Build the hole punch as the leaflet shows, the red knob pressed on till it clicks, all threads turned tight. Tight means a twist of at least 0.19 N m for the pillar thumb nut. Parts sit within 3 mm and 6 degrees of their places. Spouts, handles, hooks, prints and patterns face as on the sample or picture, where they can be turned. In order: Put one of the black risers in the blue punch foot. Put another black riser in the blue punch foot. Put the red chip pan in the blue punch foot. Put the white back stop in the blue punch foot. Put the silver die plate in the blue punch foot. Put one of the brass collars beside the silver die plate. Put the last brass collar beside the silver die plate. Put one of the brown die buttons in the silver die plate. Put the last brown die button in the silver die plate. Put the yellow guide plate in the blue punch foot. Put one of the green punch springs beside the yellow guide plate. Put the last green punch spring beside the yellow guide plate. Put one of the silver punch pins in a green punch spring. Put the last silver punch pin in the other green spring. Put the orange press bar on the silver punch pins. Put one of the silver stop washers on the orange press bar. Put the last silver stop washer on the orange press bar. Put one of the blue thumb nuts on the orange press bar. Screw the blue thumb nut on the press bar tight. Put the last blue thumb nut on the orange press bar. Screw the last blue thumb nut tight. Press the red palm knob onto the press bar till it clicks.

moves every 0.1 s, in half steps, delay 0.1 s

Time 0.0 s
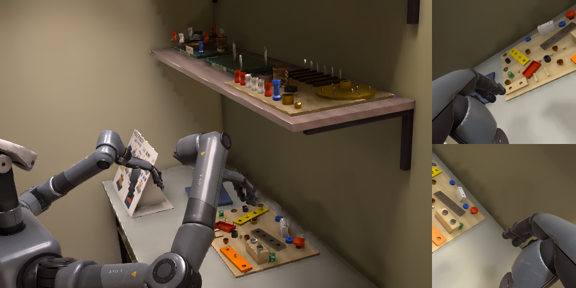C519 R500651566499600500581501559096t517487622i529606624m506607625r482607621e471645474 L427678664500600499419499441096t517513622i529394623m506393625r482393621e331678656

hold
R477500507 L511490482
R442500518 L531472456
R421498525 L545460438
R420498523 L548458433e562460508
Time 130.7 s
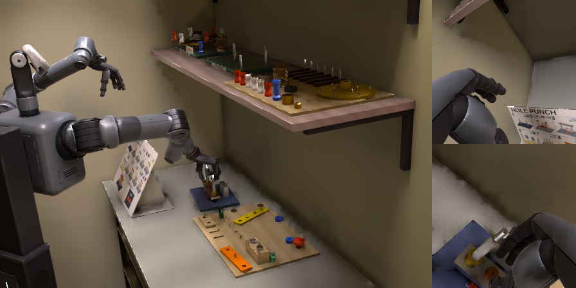C519 R478714762502600500594499533026t517525623i525568625m506568625r487540566e458622672 L385612775500600499451499413096t517513622i529394623m506393625r482393621e292605762

Rt500472501i503528501m500479471
Rt500469498i503529498m500481460
Rt500476496i502520497m500491466
Rm500497479
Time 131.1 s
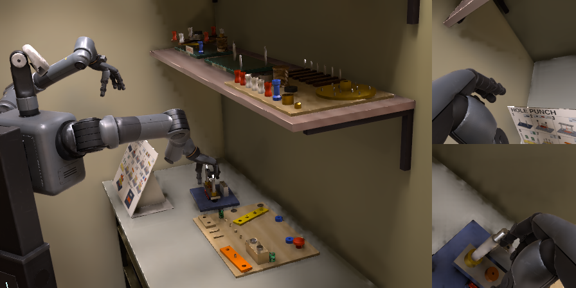C519 R478714762502600500594499533054t517500625i528596626m506547596r487540566e458622672 L385612775500600499451499413096t517513622i529394623m506393625r482393621e292605762

hold
hold
Rt500499500
hold
hold
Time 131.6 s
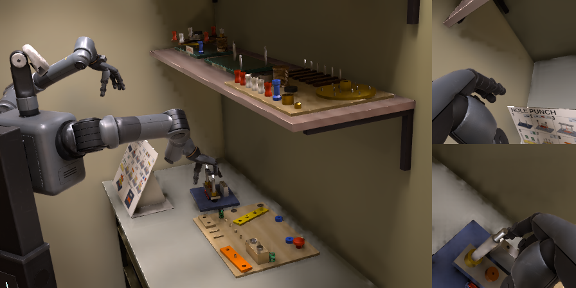C519 R478714762502600500594499533071t517487622i529605624m506544575r487540566e458622672 L385612775500600499451499413096t517513622i529394623m506393625r482393621e292605762

hold
R500488500t500510502i500497501
R501472498500502500500t500512502i499491501e503478497
R507452488500508500500t500512501i499489501
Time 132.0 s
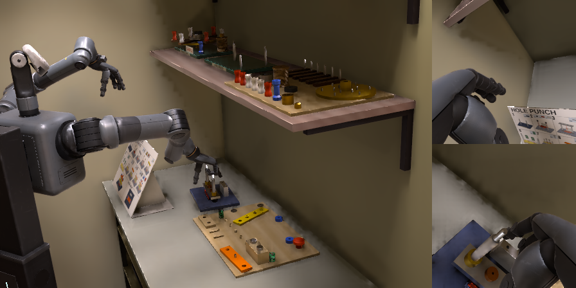C519 R478713762502600500594499533069t517489622i529605624m506544575r487540566e458622672 L385612775500600499451499413096t517513622i529394623m506393625r482393621e292605762

R517440474500516500500t500510498i499489500
R534440453499530502500t500511492i499489494
R547448435499542502500t500513485i499488489
R554460423499548502500t500510486i499488485e515472463
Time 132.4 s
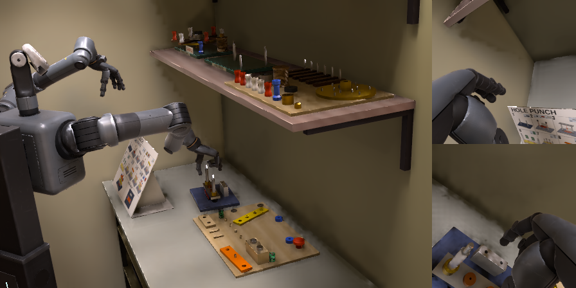C519 R482701756501600500598499521045t517505622i527590624m506544575r487540566e461614667 L385612775500600499451499413096t517513622i529394623m506393625r482393621e292605762

R558468420500550500500t500504500i500496499m500500499e512476464
R558480420500550500500t500500499i500501499m500501500e510482463
R553496422499550502500t500501499i500500499m500501500
R554516425499548502500t501508495i500491494m500500498r500500499
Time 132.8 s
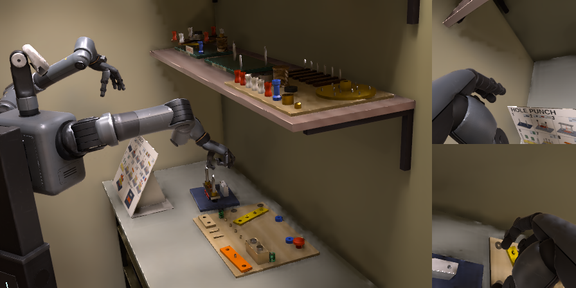C519 R495694739501600500599499483032t517514613i527580616m506544575r487540566e464610658 L385612775500600499451499413096t517513622i529394623m506393625r482393621e292605762

R554540425500548500500t500500498i500500498m500499500r500500501
R553552426500546500500t500499500i500500499
R552556428497544501500t499497499i500502498m500500501r500500501
R550560429499544502500e500528504
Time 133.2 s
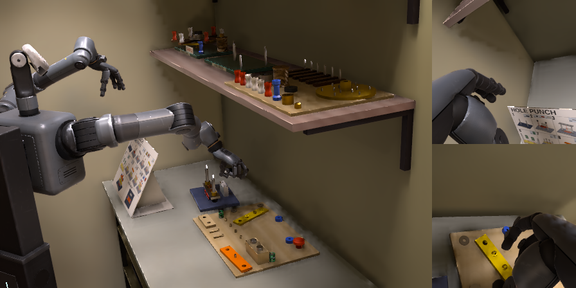C519 R506701722500600501586500449028t517516609i527578612m506543574r487540567e465613654 L385612775500600499451499413096t517513622i529394623m506393625r482393621e292605762

R546562432500542500500i500500498
R538560442500536500500t500500499
R530556458500528500500
R519546475501516498500
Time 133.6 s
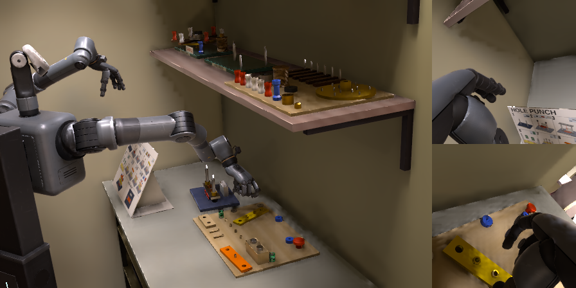C519 R517714708499600500566501425029t517515608i527577609m506544575r487540567e465621655 L385612775500600499451499413096t517513622i529394623m506393625r482393621e292605762

R506532490499506497500
R501514496
R498502499500500500500
R498500499
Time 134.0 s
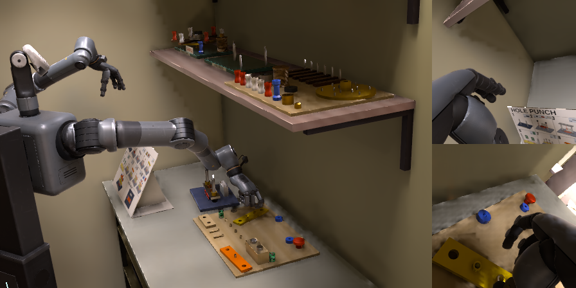C519 R519722705500600500560500420028t517516608i527578609m506544575r487540567e464626657 L385612775500600499451499413096t517513622i529394623m506393625r482393621e292605762

hold
R500502500
R500508500
R500518500
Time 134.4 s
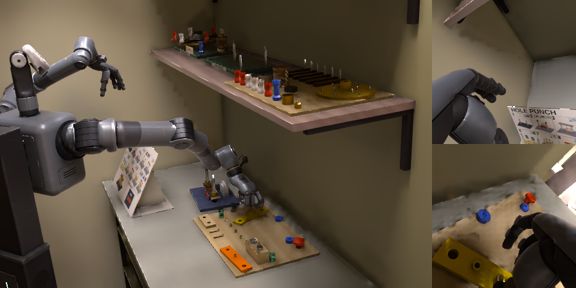C519 R519722704500600500560500420028t517516608i527578609m506544575r487540567e464626657 L385612775500600499451499413096t517513622i529394623m506393625r482393621e292605762

R500530500
R500538500
R499538502
R500534500
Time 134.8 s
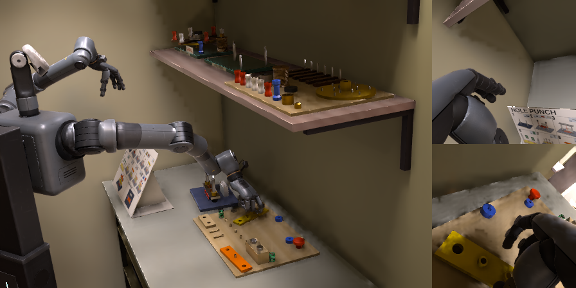C519 R519728704500600500560500420028t517516608i527578609m506544575r487540567e462631660 L385612775500600499451499413096t517513622i529394623m506393625r482393621e292605762

R500524500
R498516499
hold
hold
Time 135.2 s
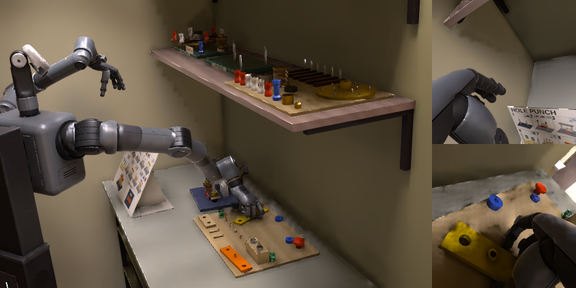C519 R519734705500600500560500420028t517516608i527577608m506544575r487540567e461635662 L385612775500600499451499413096t517513622i529394623m506393625r482393621e292605762

hold
Rt501503500i500498501
Rt500505500i499496501
hold
R499504502t500504500i500495500
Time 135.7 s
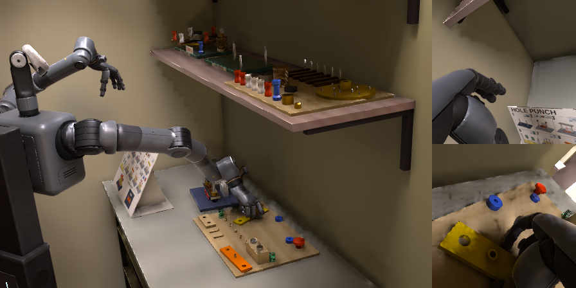C519 R519734704500600500560500420024t517519608i527575609m506544575r487540567e461635662 L385612775500600499451499413096t517513622i529394623m506393625r482393621e292605762

Ri499495500
R497504501502500501500t500498500i500499500
Rt501504499i500495499m500500499r500500498
Rt501510497i499490496m500500497r500500497
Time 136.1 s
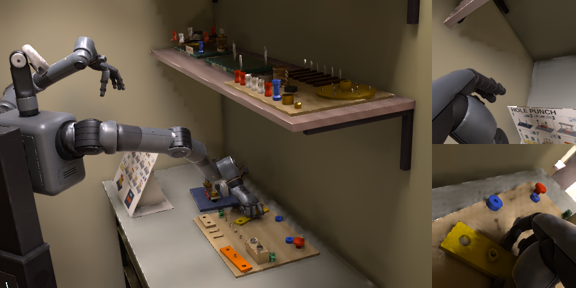C519 R519734704500600501560500420023t517519608i526573609m506544575r487540567e461635661 L385612775500600499451499413096t517513622i529394623m506393625r482393621e292605762

R499502502t502515496i499486495
R499494502t501513497m500500497r500500497
R499482504497498501500t502515496i499486495m500500497r500500497e502482501
R498470506498496499500i499486495m500500497r500500497e507472499
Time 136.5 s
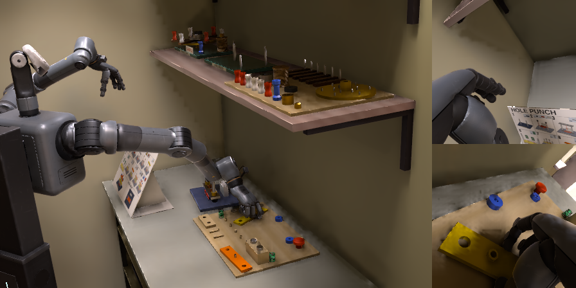C519 R519733705500600501560501420020t516521607i526571608m506544571r487540563e461635661 L385612775500600499451499413096t517513622i529394623m506393625r482393621e292605762

R492462510500494500500m500500497r500500497
R480450522500486500500m500500497r500500497
R471438536500478500500
R462434552500470500500i499485494m500500497r500501498
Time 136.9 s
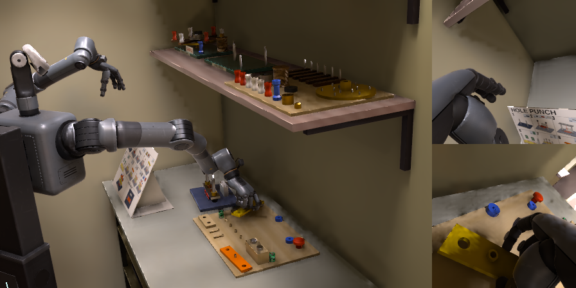C519 R516724709500600500567500425019t516522607i526572609m506544567r487540559e463628659 L385612775500600499451499413096t517513622i529394623m506393625r482393621e292605762

R455434559500466500500
R451436564500462500500
R450440566500462500500m500501498r500501499e500462504
R450444566500462500500e497464507
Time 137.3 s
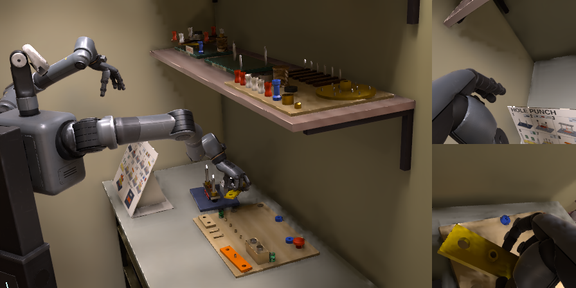C519 R507711720500600500582500443019t516522608i526572609m506544565r487541558e465619657 L385612775500600499451499413096t517513622i529394623m506393625r482393621e292605762

R447446567499460502500e496470509
R447450569499458502500e496478511
R445456573500456500500e493478519
R443468574500456500500
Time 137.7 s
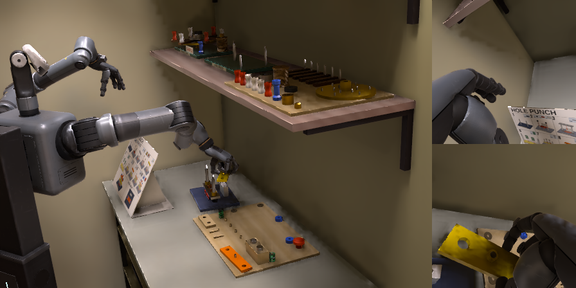C519 R494698737500600500597500475020t516522608i526572609m506545564r487542557e464612660 L385612775500600499451499413096t517513622i529394623m506393625r482393621e292605762

R443474574500456500500
R450490566502462501500
R461506554502470501500
R477518530500482500500
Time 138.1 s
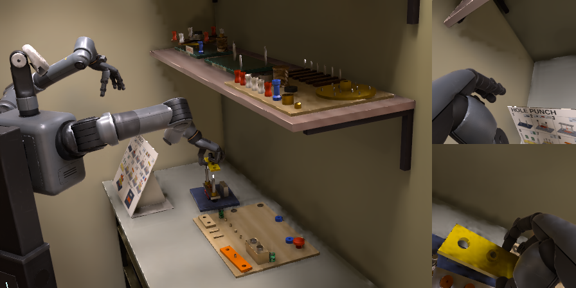C519 R483694752500600500600500505020t516522608i526572609m506545564r487542557e462610665 L385612775500600499451499413096t517513622i529394623m506393625r482393621e292605762

R489520513500490500500
R497514503
hold
hold
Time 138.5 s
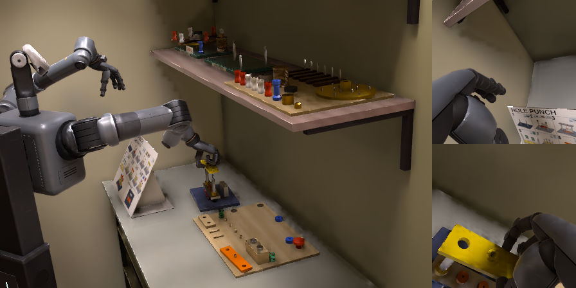C519 R480698755500600500599500512020t516522608i526572609m506545564r487542557e460613668 L385612775500600499451499413096t517513622i529394623m506393625r482393621e292605762

hold
R498510499504504501500
R498524499507506505500t505514495r500501499
R498532499505504504500e499512504
R501532498502502501500e498510510
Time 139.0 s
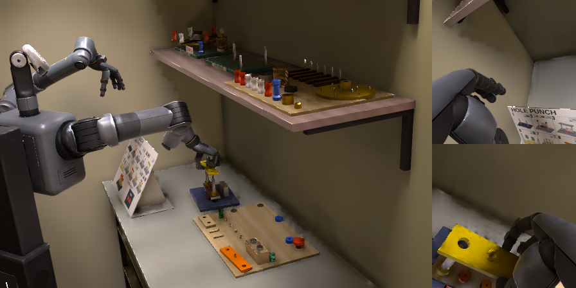C519 R480701755498600502599502510020t516522608i526572609m506545564r487542557e461614668 L385612775500600499451499413096t517513622i529394623m506393625r482393621e292605762

R500524500
R500518500
R500520500
R499532497
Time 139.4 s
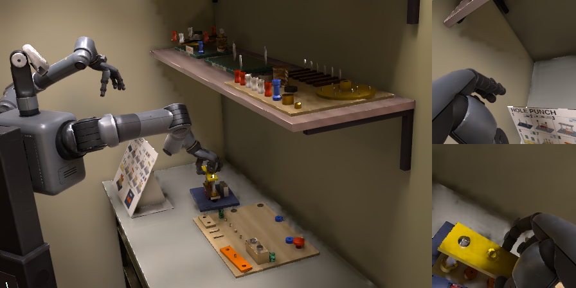C519 R480706756498600503600502509020t517521607i526571608m506545564r486543556e460617669 L385612775500600499451499413096t517513622i529394623m506393625r482393621e292605762

R499554497
R499574497t502514497i499486496
R500580496
R495586496t501516496i499488496
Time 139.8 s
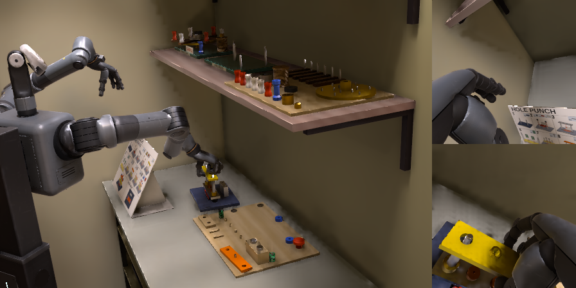C519 R480708756499600505600500509020t518521606i526570607m506546562r486543556e459620670 L384612774500600500451500413096t517513622i529394623m506393625r482393621e292605762

R487578495t501513496i499491498
R506508507499500502500t501512496
Rt501512496i499492498
Rt502513494i499490497
